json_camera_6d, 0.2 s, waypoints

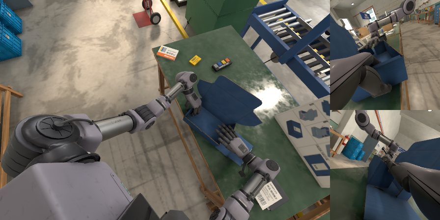R 331 185 749, -38 -9 92, -44 -86 -27, 27, tips 51 105 75, 30 141 100, 5 153 102, -20 145 97, -45 124 83. L 159 19 801, -6 67 74, -74 -53 42, 17, tips 14 -29 125, 22 -60 124, 5 -61 124, -12 -62 121, -32 -66 109. Base. Camera 1597, 0 -36 -93
{"right": {"position": [0.331, 0.185, 0.749], "rotation": [-0.814, 0.506, -0.285, -0.438, -0.858, -0.269], "gripper": 0.027, "thumb": [0.051, 0.105, 0.075], "index": [0.030, 0.141, 0.100], "middle": [0.005, 0.153, 0.102], "ring": [-0.020, 0.145, 0.097], "little": [-0.045, 0.124, 0.083]}, "left": {"position": [0.159, 0.019, 0.801], "rotation": [-0.675, 0.522, -0.521, -0.736, -0.530, 0.421], "gripper": 0.017, "thumb": [0.014, -0.029, 0.125], "index": [0.022, -0.060, 0.124], "middle": [0.005, -0.061, 0.124], "ring": [-0.012, -0.062, 0.121], "little": [-0.032, -0.066, 0.109]}, "base": [0.000, 0.000, 0.000]}

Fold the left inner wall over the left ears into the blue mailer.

{"right": {"position": [0.329, 0.186, 0.750], "rotation": [-0.814, 0.507, -0.283, -0.439, -0.857, -0.270], "gripper": 0.027, "thumb": [0.050, 0.105, 0.074], "index": [0.031, 0.143, 0.097], "middle": [0.005, 0.153, 0.102], "ring": [-0.020, 0.144, 0.098], "little": [-0.045, 0.125, 0.082]}, "left": {"position": [0.149, 0.027, 0.811], "rotation": [-0.644, 0.483, -0.593, -0.759, -0.504, 0.413], "gripper": 0.016, "thumb": [0.014, -0.030, 0.124], "index": [0.021, -0.059, 0.124], "middle": [0.005, -0.061, 0.124], "ring": [-0.012, -0.062, 0.121], "little": [-0.032, -0.064, 0.109]}, "base": [0.000, 0.000, 0.000]}
